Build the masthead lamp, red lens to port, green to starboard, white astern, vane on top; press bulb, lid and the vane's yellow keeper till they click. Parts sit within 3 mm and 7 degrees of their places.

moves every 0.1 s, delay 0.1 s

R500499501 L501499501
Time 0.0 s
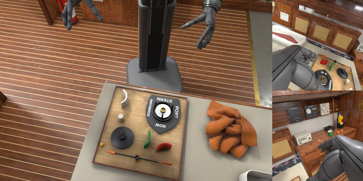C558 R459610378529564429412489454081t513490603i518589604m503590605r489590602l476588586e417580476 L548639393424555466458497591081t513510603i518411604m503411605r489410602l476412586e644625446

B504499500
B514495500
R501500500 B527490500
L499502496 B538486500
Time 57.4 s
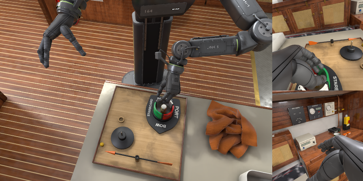C558 R450610342529564428412489455081t513490603i518589604m503590605r489590602l476588586e408580440 L519683353451586486479504598013t513473604i520448605m505448605r492467551l482467546e612640394

L466502465496490520500r500500502l500500501e472525497
L466509466495490521500e468530499
L466513467495490520500r500500502l500500501e465533501
L466517467494490520500r500500502l501500501e462535504
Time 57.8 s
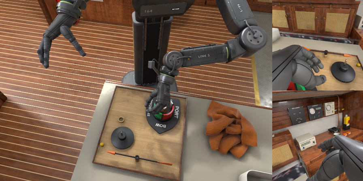C558 R450610342529564429412489455081t513490603i518589604m503590605r489590602l476588586e408580440 L508683340435572476468502595013t513473604i520448605m505448605r492467554l481467548e603646392

L467520468494490519500l501500501e460534507
L472522473494491516500l501500501
L478522479495493513500l500500501
L487517488497495508500
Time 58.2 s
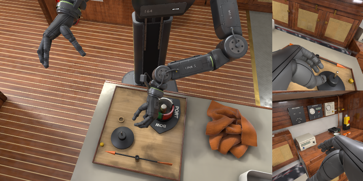C558 R450610342529564429411489455081t513490603i518589604m503590605r489590602l476588586e408580440 L497689329425557465458500591013t513473604i520448605m505448605r492467555l482467549e591657393

Ll500500501
hold
L500501501
hold
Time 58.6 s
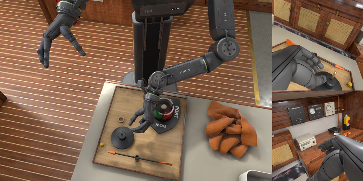C558 R450610342529564429412489455081t513490603i518589604m503590605r489590602l476588586e408580440 L494692327423552462455500589013t513473604i520448605m505448605r492467555l482467550e585661395

hold
Lt500501500i500498500
Lt500509502i500489502m499506495
Lt500522502i498476502m499515480
Lt500531500i497469500m499516465
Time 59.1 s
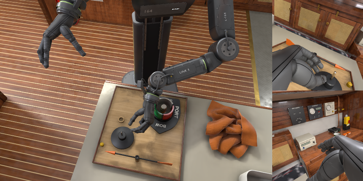C558 R450610342529564429412489455081t513490603i518589604m503590605r489590602l476588586e408580440 L494692327424552462455500589015t513475605i520445606m505449604r492467555l482467550e585661395

Lt500529497i494474496m501509465
Li494485496m501501478
Lm501499491
Lm500499496
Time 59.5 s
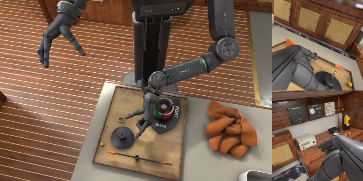C558 R450610342529564429412489455081t513490603i518589604m503590605r489590602l476588586e408580440 L494692327424552462455500589056t512507604i515413604m505464566r492467555l482467550e585661395

Lm500500498
hold
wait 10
L495502498t500492502i500509502
L488506495t500486502i500515502
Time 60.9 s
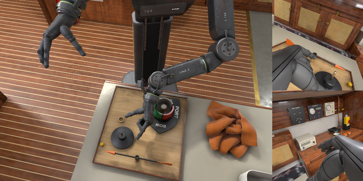C558 R450610342529564429412489455081t513490603i518589604m503590605r489590602l476588586e408580440 L494692327424552462455500589060t512510603i513411604m505463562r492467555l482467550e585661395

L483510493t500484501i500516501
L481512492499500501500i500512500
L483513493t500492499i500504500
L485514494i500505500e476501502
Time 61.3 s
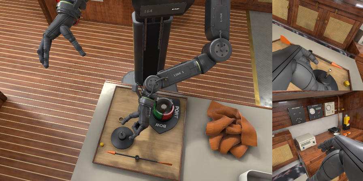C558 R450610342529564429412489455081t513490603i518589604m503590605r489590602l476588586e408580440 L488696324423551462455500590035t513494605i513429605m505463562r492467555l482467550e579662396

L489514496i500503500
L493513498t500494500i500508500m500500499r500500499l500500499
L497512500t500496500i500503500m499500500r500499500l500501500
L499510500t500496500i500505500m500500501
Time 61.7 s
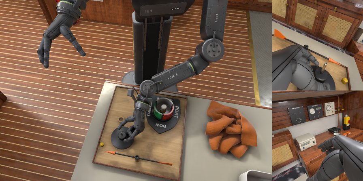C558 R450610342529564428412489455081t513490603i518589604m503590605r489590602l476588586e408580440 L484701322423551462455500589027t513489604i513434605m505463562r492467555l482467549e572663396

Lt500496500i500505500m500500501r500500501
Lt500496500i500505500
Lt500496500i500505500
Lt500496500
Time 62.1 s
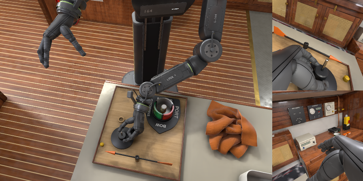C558 R450610342529564429412489455081t513490603i518589604m503590605r489590602l476588586e408580440 L484703322423551461455500589020t513484604i513439606m505464563r492466556l482468550e570664397

Lt500496500i500501500
L501499502t500496500
Lt500496499i500507498m500500499r500500499
Lt501490498i502514497m500500497r500500498l501499498
Lt501485496i502519494r500500497
Li502517495m500500497
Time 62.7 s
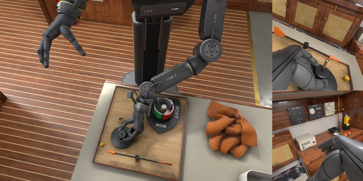C558 R450610342529564428412489455081t513490603i518589604m503590605r489590602l476588586e408580440 L484703322423551461455500589017t513482604i513441605m505464562r492466555l482468550e570664397

Lt501484496m500500497r500500498l501500498
Lr500500498
Lm500500497r500500498l500500498
hold
L503493502m500500497r500500498l500500498
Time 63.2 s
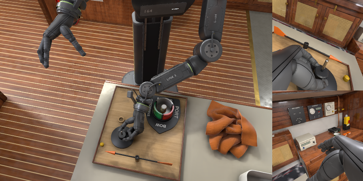C558 R450610342529564428412489455081t513490603i518589604m503590605r489590602l476588586e408580440 L484703322423551461455500589016t513481604i512443605m505463557r492466552l483467546e570664397

L506483504
L514472509
L526464516i503516496m500499498r500499498l500499498e540490492
L537461524e552489494
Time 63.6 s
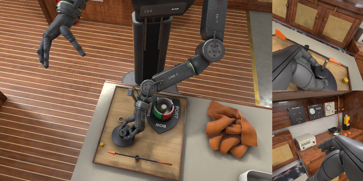C558 R450610342529564429412490455081t513490603i518589604m503590605r489590602l476588586e408580440 L486699323423551461455500589016t513481604i512443605m505463555r492467550l482467545e574664396

L546463529e559489498
L550467532e561490504
L553471534r500499499l500499500e561490509
L554475535e560491514
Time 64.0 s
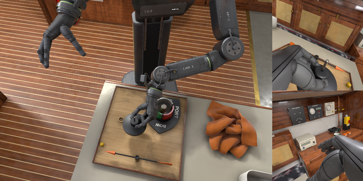C558 R450610342529564429412489454081t513490603i518589604m503590605r489590602l476588586e408580440 L499687331423551461455500589016t512481604i513442605m505462553r492466548l482466543e592660396

L555480536e559491519
L553487534500501500500e555492523
L549495531t502484496r499499499e549494526
L539504525e538497524
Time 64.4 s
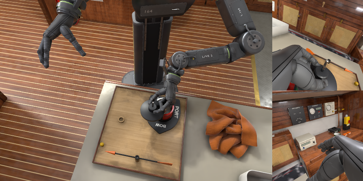C558 R450610342529564429412490455081t513490603i518589604m503590605r489590602l476588586e408580440 L516680343423551461455500589016t512481604i513442605m505462553r492465548l482465543e611657401

L526513517
L515516510
hold
hold
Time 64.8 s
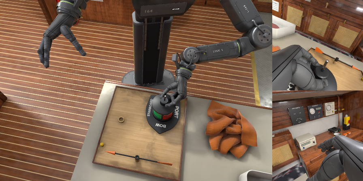C558 R450610342529564429412489455081t513490603i518589604m503590605r489590602l476588586e408580440 L526683349423551462456500590016t512481604i513442605m505462553r491464547l482465543e621658408

hold
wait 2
L501501502501500500500
L502502502501499501500
L502504502
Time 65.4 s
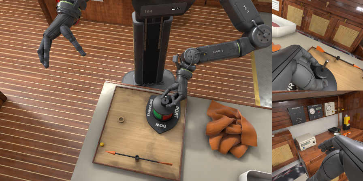C558 R450610342529564429412489455081t513490603i518589604m503590605r489590602l476588586e408580440 L527685350423551462456500590016t512481604i513442605m505462553r491464547l482465543e622658409

L501506501
L501507501
L501507501
L501505501
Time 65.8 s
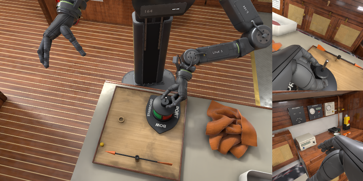C558 R450610342529564429412489455081t513490603i518589604m503590605r489590602l476588586e408580440 L527687350423551462455499589016t512481604i513442605m505462553r491464547l482465543e621660410

hold
Lt503489497i501511497
Lt502493499i500507499
hold
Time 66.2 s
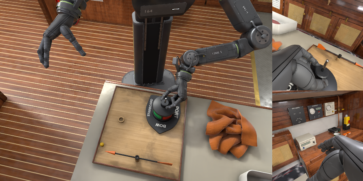C558 R450610342529564428412489455081t513490603i518589604m503590605r489590602l476588586e408580440 L527688350423551462455499589016t513481604i513442605m505462553r491464547l482465543e621660411

Lm500500501r500500501
Lt501487497i501512496l500500501
L500501501t502479494i503519493
Lt502478494i503520493
L500502501t502477493i503521493m500500499r500500499l500500499
L501504501
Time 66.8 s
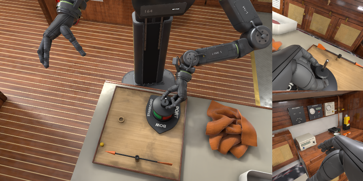C558 R450610342529564429412489455081t513490603i518589604m503590605r489590602l476588586e408580440 L527688350423551462455499589016t514481604i513443605m505462554r491464548l481465544e621660411

L501508501501500500500t502475492i503523492
L501512501t502471490i504527489
L501515501t502467487i505531486
L501515501t502464484i506535483
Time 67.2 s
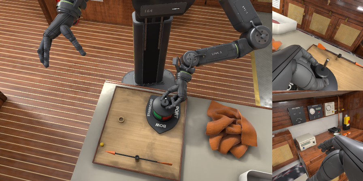C558 R450610343529563428412489455081t513490603i518589604m503590605r489590602l476588586e408580440 L527689350423551462455499589016t516481604i514443605m505463553r491464547l481465543e621661411

L500513501t501461481i504538478
L500512501t501458478i506541475
hold
hold
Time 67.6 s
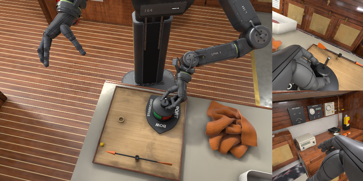C558 R450610343529563428412489455081t513490603i518589604m503590605r489590602l476588586e408580440 L527690350423551462456500590014t518480604i515442605m505463553r491464547l481465543e621662412

hold
L500508500t499477492i501524491
L500504500t500501500i500501500e500498498
L501501500t500501500i500499500e500496497
L501499501t501501500i502498500
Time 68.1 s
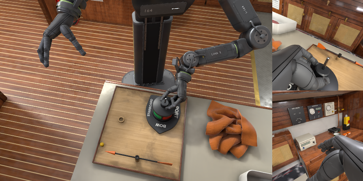C558 R450610343529563428412489455081t513490603i518589604m503590605r489590602l476588586e408580440 L527690350423551462456500590017t518481604i514442605m505463553r491464547l481465543e621661411

Lt500501500i500498500
L500495501t500501500i500497500
L501484501t498505500i499494500m500501503r500500502l501501503
L504471501500502500500t495505500i498495500m500501506r500502505l500501502
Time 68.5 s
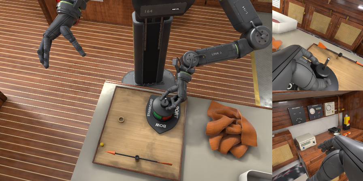C558 R450610342529564429412489455081t513490603i518589604m503590605r489590602l476588586e408580440 L527689350423552462455498589020t518483604i515439605m505463553r491464547l481465543e621660411

L514461501500508499500t495503500i498498500m500501507r500501504l501502505e522469498
L525458502500515498500t496500500m500500505r500502504l500500503e537454505
L534462503500521497500m500500504r500501503l500500503
L539469503500524497500l500500501
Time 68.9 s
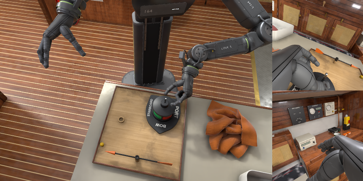C558 R450610342529564429412490455081t513490603i518589604m503590605r489590602l476588586e408580440 L532677350421553470464499593025t513487604i513436605m505464560r491466552l482466547e627652410

L541476504500525497500r500500502l500500501
L541481503500525497500l501500501
L537485503500524497500
L533488501499520498500r500500501
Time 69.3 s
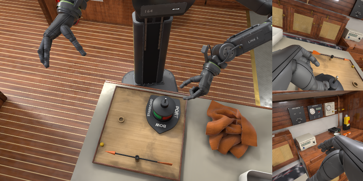C558 R450610342529564428412489455081t513490603i518589604m503590605r489590602l476588586e408580440 L544670352418557493491499600024t513486604i513436605m505464562r491467554l482466549e640635417

L524491500l500500501
L514494499499506500500
Ll500501501
hold
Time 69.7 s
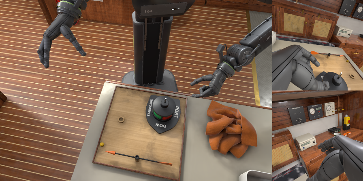C558 R450610342529564428412489455081t513490603i518589604m503590605r489590602l476588586e408580440 L551668353418557504506500600024t513486604i513436605m505464562r491467555l482466550e643619419

hold
hold
Rm500499500
Ri498500500m500487500r500493501l500499501
Ri497500500m500460488r500468497l501483506
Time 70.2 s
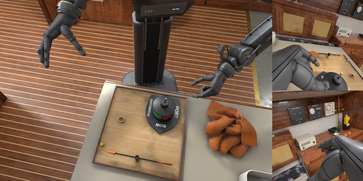C558 R450610342529564429412489455081t513490603i518589604m503589605r489590602l476588586e408580440 L551668353418557505506500600024t513486604i513436605m505464562r491467555l482467550e643618419

Ri496500500m501453471r501447476l505456499
Ri497500500m502463460r502453458l506447476
Ri498500500m502483468r502475461l504463460
Rr500495476
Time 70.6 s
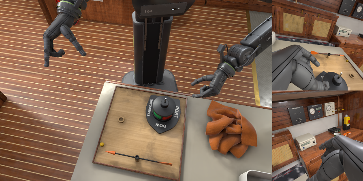C558 R450610342529564428412489455062t513490603i514589604m505539573r491535573l482537577e408580440 L551668353418557505506500600024t513486604i513436605m505464562r491467555l482467550e643618419

Rr500500490l500500484
Rm500500498r500500495l501501495
Rr501500498
R500501502501500498500r501500499
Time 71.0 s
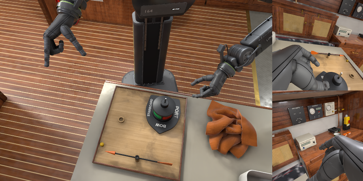C558 R450610342529564428412489455061t513489603i513589604m505537563r491534557l482533551e408580440 L551668353418557505506500600024t513486604i513436605m505464562r491467555l482467550e643618419

R499505502502501494500r500500499l500500499
R498509502504502488500e496506501
R498513503506503482500e495508502
R499516504509503476500e494510503
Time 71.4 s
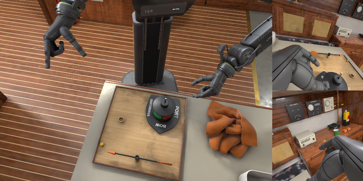C558 R450612342533563430410498456061t513489603i513589604m505537562r492534556l482533550e407581440 L551668353418557505506500600024t513486604i513436605m505464562r491467555l482467550e643618419

R501518504510504470500e492514503
R503518504512505464500e491517503
R507518504513506457500e489521503
R511514503513507451500e489524502
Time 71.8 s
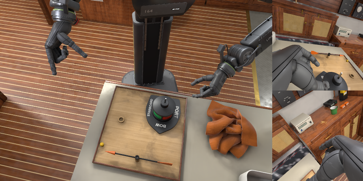C558 R451618343551557435414534462061t513489603i513589604m505537562r492534556l482533550e405586441 L551668353418557505506500600024t513486604i513436605m505464562r491467555l482467550e643618419

R515510502513508445500e488527502
R518502499514509440500e488530500
R518493496514510434500e489532498
R516484491515511430500e490535495
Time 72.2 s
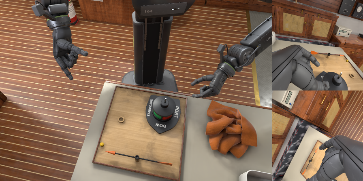C558 R457620344572527436450584478061t513489603i513589604m505537562r492534556l482533550e401594442 L551668353418557505506500600024t513486604i513436605m505464562r491467555l482467550e643618419

R511476485516513426500e491537492
R503470479517514422500e493539488
R493468472519516420500
R482470466522517418500
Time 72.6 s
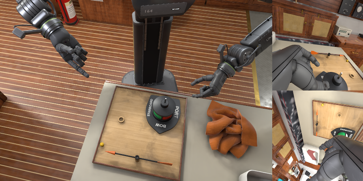C558 R460611338564480426529596499061t513489603i513589604m505537562r492534556l482533550e398605440 L551668353418557505506500600024t513486604i513436605m505464562r491467555l482467550e643618419

R473476459525517418500
R466486454529517418500
R463500450533517419500e505537471
R464516448537515421500e508534468
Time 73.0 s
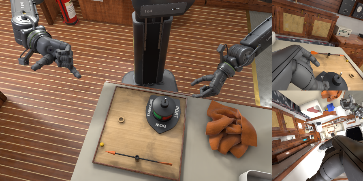C558 R450603323518466408594533507061t513489603i513589604m505537562r492534556l482533550e397618434 L551668353418557505506500600024t513486604i513436605m505464562r491467555l482467550e643618419

R471532447540513424500e511531466
R482545449543510427500e514528463
R495555452546508431500
R510561458548505435500
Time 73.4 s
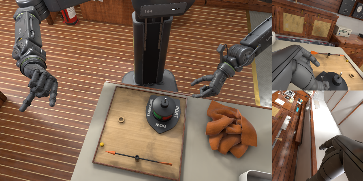C558 R439615306492511401586450488061t513489603i513589604m505537562r492534556l482533550e401628424 L551668353418557505506500600024t513486604i513436605m505464562r491467555l482467550e643618419

R523564465549503439500e520515462
R535563473549500444500e522514462
R543561481549498449500e523511463
R549556488548496454500e523506466
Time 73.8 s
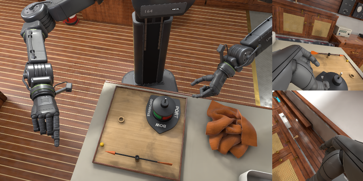C558 R447638294515561423539424447061t513489603i513589604m505537562r492534556l482533550e407633412 L551668353418557505506500600024t513486604i513436605m505464562r491467555l482467550e643618419

R550548494546495459500e523501468
R549539500543495463500e523499469
R546530504540495467500e522497472
R543521506536494471500e521494475
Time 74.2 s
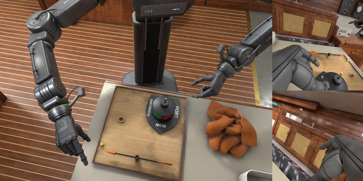C558 R464655293551577462512450414061t513489603i513589604m505537562r492534556l482533550e414635401 L551668353418557505506500600024t513486604i513436605m505464562r491467555l482467550e643618419

R539513507532494475500e521494475
R534506507528494478500e519493480
R529501507523495481500e517495482
R523497506519496484500e515494484
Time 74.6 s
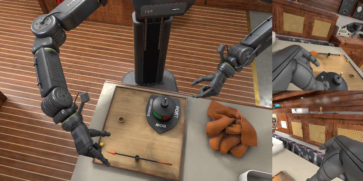C558 R477660296574567494508482402061t513489603i513589604m505537562r492534556l482533550e420633394 L551668353418557505506500600024t513486604i513436605m505464562r491467555l482467550e643618419

R519496505515497487500e513497487
R514495504511497490500e511498490
R510496503507498493500e508498493
R505497502504499496500
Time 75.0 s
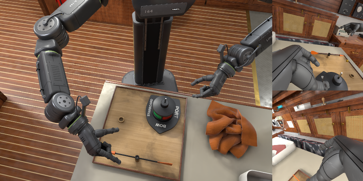C558 R483658298583556507510498401061t513489603i513589604m505537562r492534556l482533550e424631390 L551668353418557505506500600024t513486604i513436605m505464562r491467555l482467550e643618419

R503498502
hold
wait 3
R500499502
R500498503
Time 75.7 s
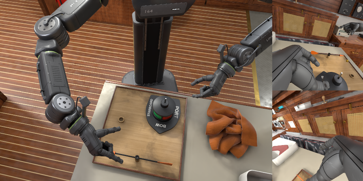C558 R484658298584553509511500401061t513489603i513589604m505537562r492534556l482533550e425631389 L551668353418557505506500600024t513486604i513436605m505464562r491467555l482467550e643618419

hold
hold
hold
hold
R501506501t500505501i500495501
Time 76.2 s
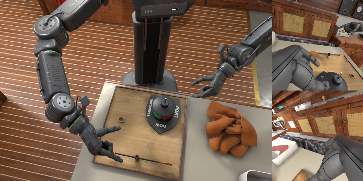C558 R484658298584554509511500401061t513489603i513589604m505537562r492534556l482533550e425631390 L551668353418557505506500600024t513486604i513436605m505464562r491467555l482467550e643618419

R501513501t500511501i500489501
R502521502t500511501i500489501
R502525502t500513500i500488500
R502529502t500512500i500487500
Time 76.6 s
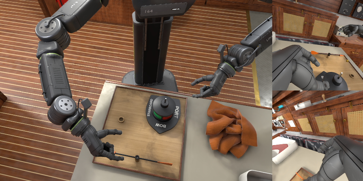C558 R485662298584553509511500401045t513500605i513578605m505537562r492534556l482533550e425633389 L551668353418557505506500600024t513486604i513436605m505464562r491467555l482467550e643618419

R502532501t500512500i500487500
R503535501t500513500i500487500
R503535501t500511500i500495500
R503534502i500495500
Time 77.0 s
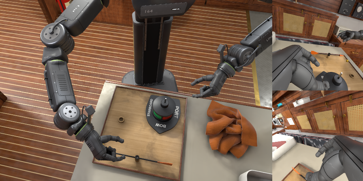C558 R485673298584553510511500401023t513514605i513562605m505537562r492534556l482533550e427638389 L551668353418557505506500600024t513486604i513436605m505464562r491467555l482467550e643618419

R503532502t500502499i500494499
R502530501t502518495i503476493m500500498r500500498l500500498
R502527501t500502500i500497500m500499500r500501500l501500500
R501523501t502520494i502484494m500500499r500500499l500500499
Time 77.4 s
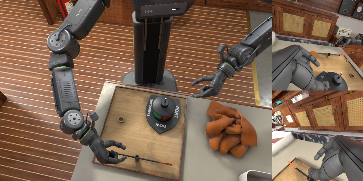C558 R486684299584553510511500401004t514526603i515548603m505537561r492534555l482533549e431645389 L551668353418557505506500600024t513486604i513436605m505464562r491467555l482467550e643618419

R502520502t499492502i498512503m500500501r500500501l500500501
R501513502
hold
hold
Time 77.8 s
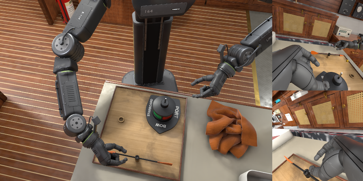C558 R487690299584553509511500401010t513524604i513555605m505537562r492534555l482533550e434649389 L552668353418557505506500600024t513486604i513436605m505464562r491467555l482467550e643618419

hold
R500499501
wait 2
R509504502
R517509503
